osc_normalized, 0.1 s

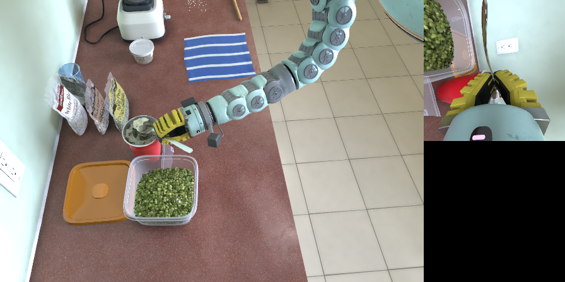R 375 447 152, 46 88 -11, 6 9 99, 0. Camera -25 715 802, 37 -42 -83, -76 -65 -2

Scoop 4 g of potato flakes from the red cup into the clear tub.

[0.000, 0.001, 0.022, 0.001, -0.030, -0.001, 1.00]
